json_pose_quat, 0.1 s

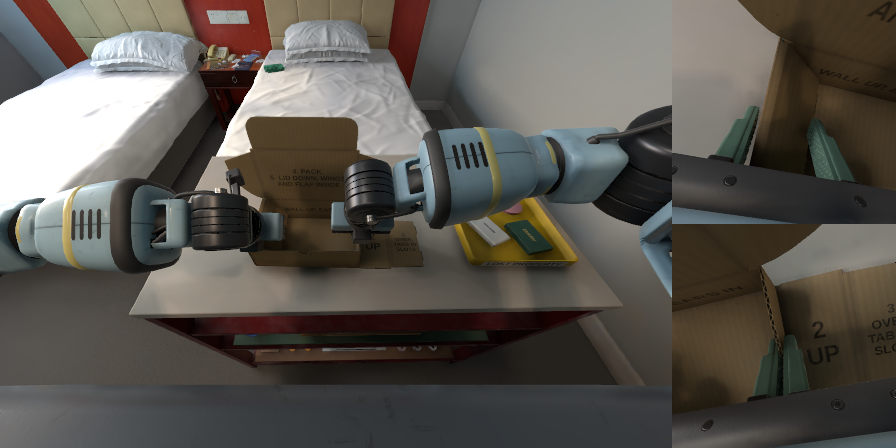R 509 -49 852, 35 -1 -94, -2 -100 0, 2. L 511 153 863, 57 0 -82, -1 -100 0, 50. Base. Head 0 52. Camera 200 0 1274, 62 0 -78, 0 -100 0
{"right": {"position": [0.509, -0.049, 0.852], "rotation": [0.002, 0.984, -0.009, 0.176], "gripper": 0.002}, "left": {"position": [0.511, 0.153, 0.863], "rotation": [0.000, -0.954, 0.004, -0.300], "gripper": 0.050}, "base": [0.000, 0.000, 0.000], "head": [0.000, 0.900]}

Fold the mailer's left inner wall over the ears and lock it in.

{"right": {"position": [0.509, -0.049, 0.849], "rotation": [0.002, 0.985, -0.009, 0.175], "gripper": 0.000}, "left": {"position": [0.511, 0.166, 0.854], "rotation": [0.000, -0.955, 0.004, -0.296], "gripper": 0.010}, "head": [0.002, 0.899]}
